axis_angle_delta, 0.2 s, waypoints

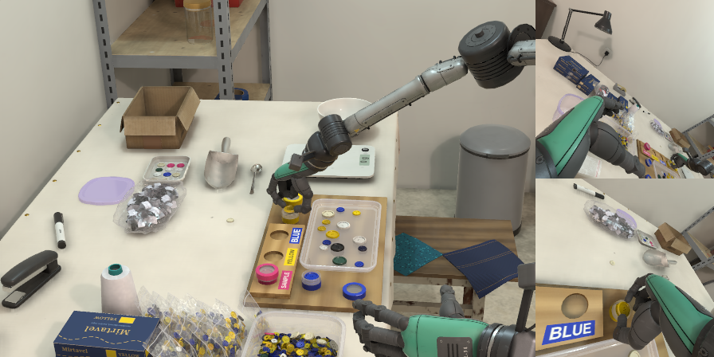R 563 -553 35, 0 2 -100, 76 -65 -1, 13, tips 17 27 107, 18 65 108, 6 44 67, -10 41 60, -21 40 54. L 436 117 274, 22 -96 -19, -97 -23 3, 96, tips 15 12 123, 21 -106 124, 4 -106 125, -13 -107 122, -28 -104 102. Camera 596 999 912, 1 -89 -46, -100 1 -4

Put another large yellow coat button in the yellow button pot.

right position: 0.0 0.0 -0.1; rotation: -0.61 -0.71 -0.36 0.1; gripper: 0.9; thumb: 0.0 0.2 -0.1; index: 0.1 -0.4 -0.2; middle: 0.0 0.0 0.0; ring: 0.0 0.0 0.0; little: 0.1 0.0 0.1
left position: 0.0 0.0 0.0
